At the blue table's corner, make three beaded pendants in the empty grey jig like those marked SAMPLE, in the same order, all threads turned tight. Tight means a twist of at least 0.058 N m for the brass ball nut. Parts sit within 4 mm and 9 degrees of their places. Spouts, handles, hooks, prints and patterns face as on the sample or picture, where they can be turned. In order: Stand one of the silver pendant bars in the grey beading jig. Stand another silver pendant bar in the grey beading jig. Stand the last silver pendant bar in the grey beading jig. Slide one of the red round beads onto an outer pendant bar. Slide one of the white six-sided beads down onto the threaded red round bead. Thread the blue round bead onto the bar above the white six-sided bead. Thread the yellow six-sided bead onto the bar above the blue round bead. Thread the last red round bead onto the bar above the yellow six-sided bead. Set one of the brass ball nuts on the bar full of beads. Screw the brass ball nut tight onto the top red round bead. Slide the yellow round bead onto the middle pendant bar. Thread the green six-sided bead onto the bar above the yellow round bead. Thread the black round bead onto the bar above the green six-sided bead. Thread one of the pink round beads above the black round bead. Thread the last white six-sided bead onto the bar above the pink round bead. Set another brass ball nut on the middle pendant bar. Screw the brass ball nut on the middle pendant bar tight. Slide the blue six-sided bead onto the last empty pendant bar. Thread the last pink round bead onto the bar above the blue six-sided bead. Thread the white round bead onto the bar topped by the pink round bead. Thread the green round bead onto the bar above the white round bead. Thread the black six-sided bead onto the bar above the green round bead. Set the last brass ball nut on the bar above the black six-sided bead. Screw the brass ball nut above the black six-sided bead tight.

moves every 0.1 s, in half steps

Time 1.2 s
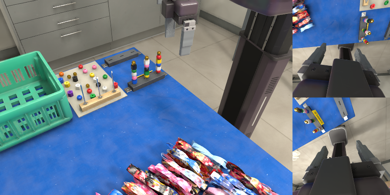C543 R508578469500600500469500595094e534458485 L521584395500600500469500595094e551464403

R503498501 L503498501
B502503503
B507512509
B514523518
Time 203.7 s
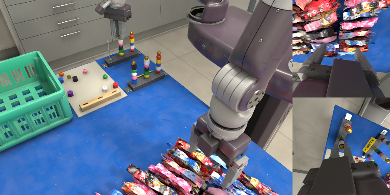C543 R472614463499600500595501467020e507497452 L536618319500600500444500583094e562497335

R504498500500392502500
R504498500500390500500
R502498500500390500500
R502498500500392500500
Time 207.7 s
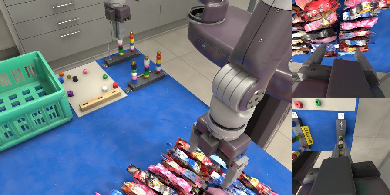C543 R472614463499600500435500576013e507497452 L536618319500600500444500583094e562497335

R502498500500608500500
R504498500500608500500
R504498500500608500500
R502498500498608500500
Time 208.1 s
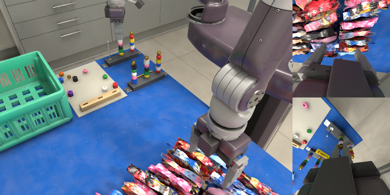C543 R472614463499600500512500599013e507497452 L536618319500600500444500583094e562497335

R502498500498608500500
R502498500500608500500
R502498498500608500500
R502498498500606502500
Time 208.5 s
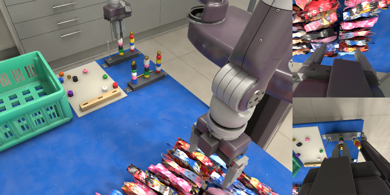C543 R472614463500600500581500558013e507498452 L536618319500600500444500583094e562497335

R502498500500608502500
R502498500498608500500
R502498500498600500500
R502498500500562502500
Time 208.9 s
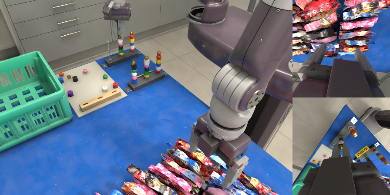C543 R472614463500600500598500482013e507498452 L536618319500600500444500583094e562497335

hold
R502498500500504500500
hold
hold
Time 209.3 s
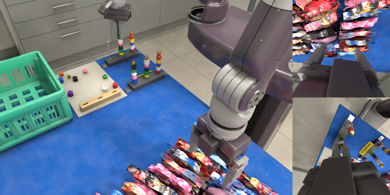C543 R472614463499600500596501472013e507497452 L536618319500600500444500583094e562497335

R502498500500514500500
R502498500500530502500
R502498500500536502500
R502498500500536500500
